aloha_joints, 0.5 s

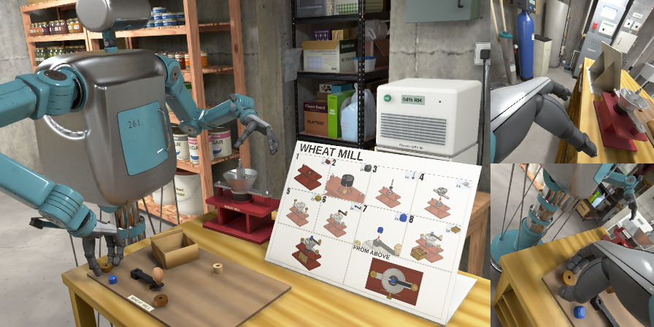R joints 67 91 -104 113 120 -44 -95, 252 -359 25, 0 0 -100, 0 100 0, 37, tips 15 21 124, 24 72 125, 6 73 126. L joints -11 42 11 130 70 -56 46, 388 215 167, 4 -82 -57, -99 -12 9, 96, tips 15 12 123, 21 -106 124, 4 -106 125. Torso joints 374. Base. Camera 1002 -1079 550, -43 85 -29, 90 43 -7
[-0.187, 0.726, 0.189, 2.277, 1.226, -0.983, 0.810, 1.00, 0.015, 0.012, 0.123, 0.021, -0.106, 0.124, 0.004, -0.106, 0.125, 1.176, 1.589, -1.818, 1.980, 2.099, -0.772, -1.658, 0.38, 0.015, 0.021, 0.124, 0.024, 0.072, 0.125, 0.006, 0.073, 0.126, 0.374, 0.000, 0.000, 0.000]

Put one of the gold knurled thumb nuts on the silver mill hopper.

[-0.187, 0.725, 0.190, 2.277, 1.226, -0.983, 0.809, 1.00, 0.015, 0.012, 0.123, 0.021, -0.106, 0.124, 0.004, -0.106, 0.125, 1.175, 1.588, -1.819, 1.980, 2.099, -0.770, -1.658, 0.26, 0.015, 0.027, 0.124, 0.024, 0.066, 0.125, 0.006, 0.065, 0.126, 0.374, 0.000, 0.000, 0.000]
